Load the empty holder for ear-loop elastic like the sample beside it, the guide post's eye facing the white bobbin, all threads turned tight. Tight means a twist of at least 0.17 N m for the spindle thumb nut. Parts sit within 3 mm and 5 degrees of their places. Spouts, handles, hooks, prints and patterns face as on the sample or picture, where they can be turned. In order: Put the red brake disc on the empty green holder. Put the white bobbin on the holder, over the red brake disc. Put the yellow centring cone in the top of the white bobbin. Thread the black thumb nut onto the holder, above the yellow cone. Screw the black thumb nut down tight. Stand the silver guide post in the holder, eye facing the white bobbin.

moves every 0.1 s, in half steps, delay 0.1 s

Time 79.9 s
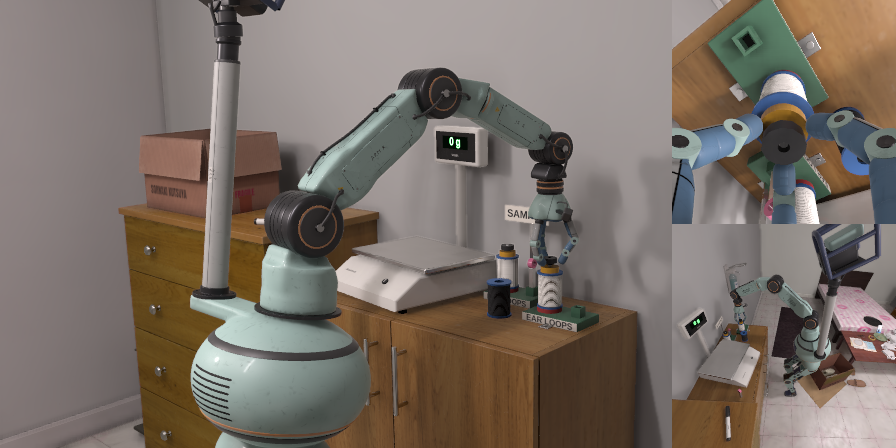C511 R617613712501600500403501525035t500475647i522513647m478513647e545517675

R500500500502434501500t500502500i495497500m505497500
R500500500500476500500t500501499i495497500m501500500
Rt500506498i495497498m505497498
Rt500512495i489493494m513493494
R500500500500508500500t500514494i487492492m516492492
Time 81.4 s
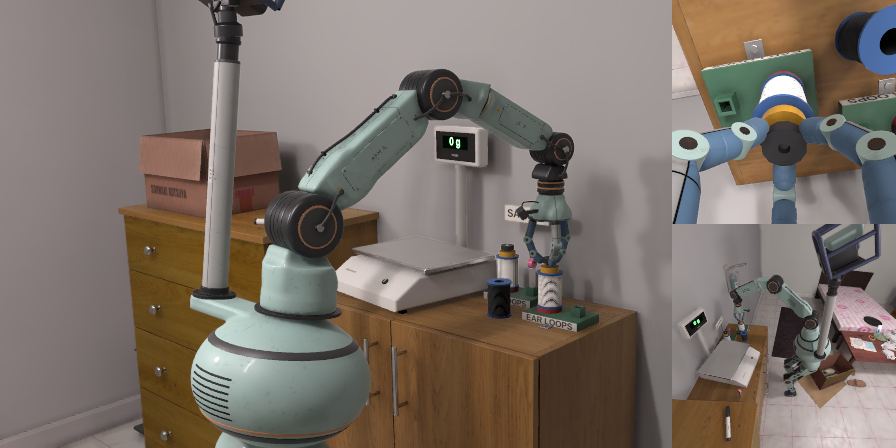C511 R617614712499600500518500598026t500479647i518511646m482511647e546518675

R500498500498620499500
R500498500500618500500
R500500500500618500500
R500498500498618499500
R500498500497620500500
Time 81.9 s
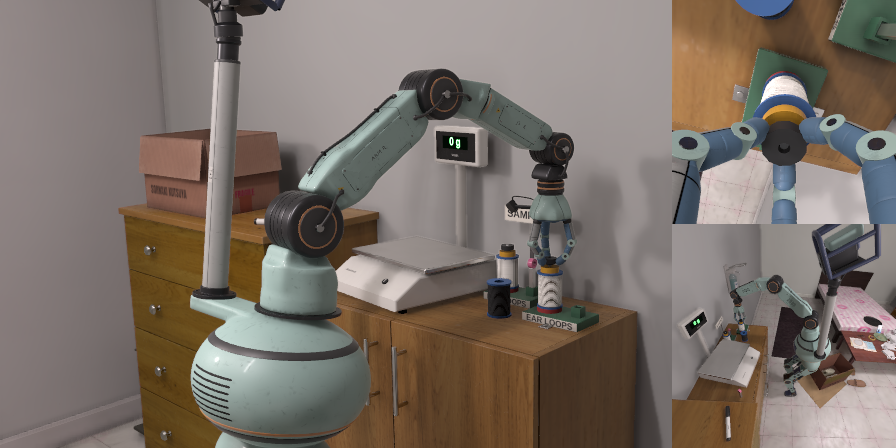C511 R617614712500600500592500538026t500479647i518511646m482511646e545518675

R500500500500620500500
R500498500500618500500
R500498500500616500500
R500500500498620499500
R498498499498618499500
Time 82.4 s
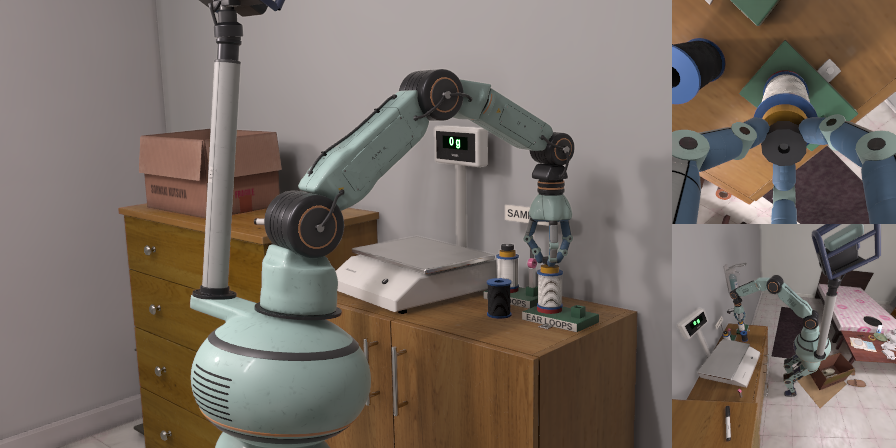C511 R617614712500600500575500434026t500479647i518511646m482511646e546518675

R498498499498620499500
R500500500500616500500
R500498500500618500500
R498498499499618502500t500512495i485492493m514490493
R498500499497620500500t500504499i495497498m505497498
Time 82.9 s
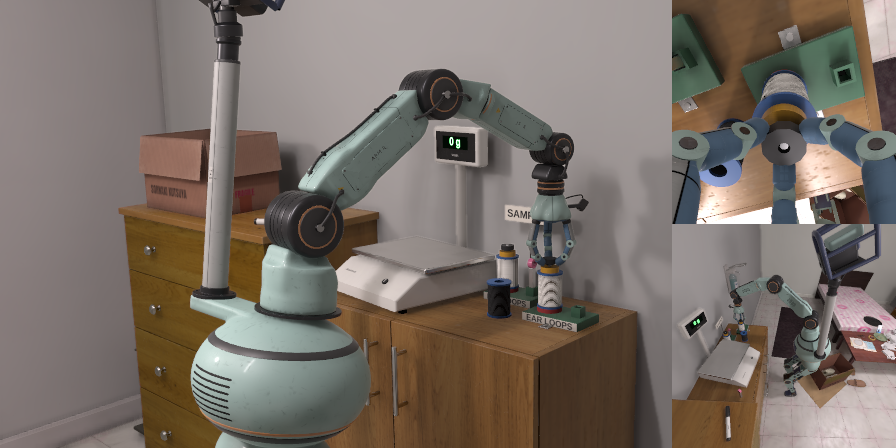C511 R617614712500600500464500407026t500479647i518511646m482511647e546518675

R498500499498610499500t500499500i501501500m499501500
R500498500498570499500t500497500i503502500m498502500
R500500500500526500500t500496500i504503500m496502500
Rt500494499i505503500m495503500
Rt500496499i503502500m496502500
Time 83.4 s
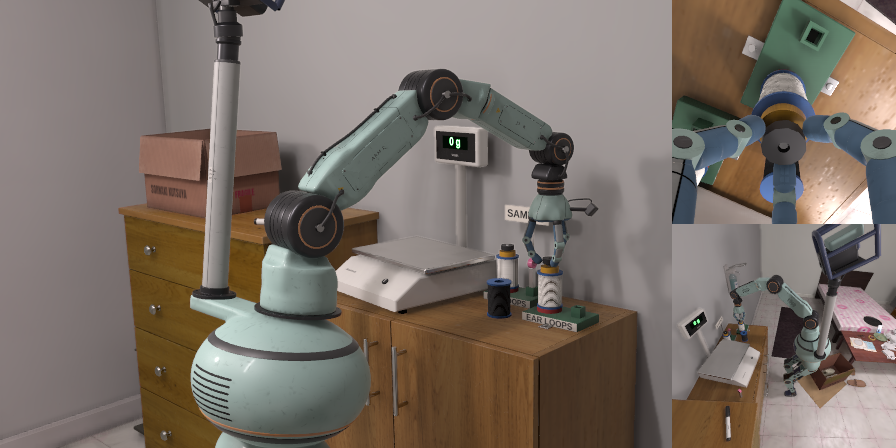C511 R617614712500600500421500438036t500474647i523513647m478513647e545518675

hold
R500500500500476500500
R500500500500430500500
R500500500502396501500
R500500500502382501500
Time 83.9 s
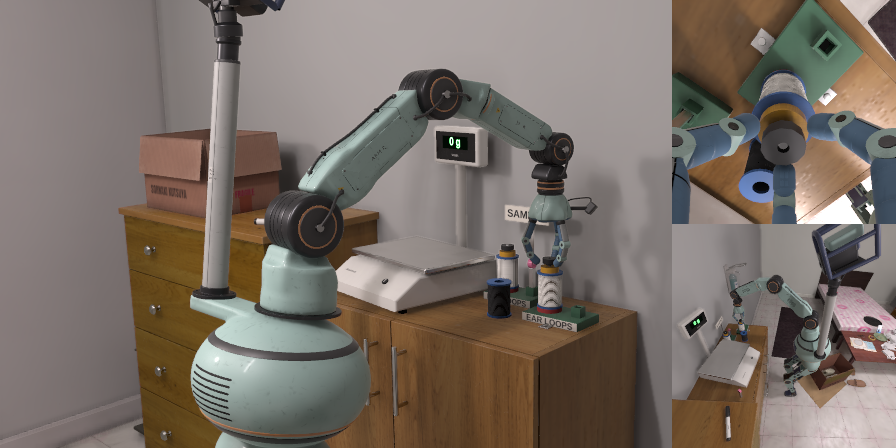C511 R617614712500600500447500415040t500472646i524514647m475514647e545518675

R500500500500382500500
R500500500500380500500
R500500500502378501500
R500500500502380501500
R500500500503380500500
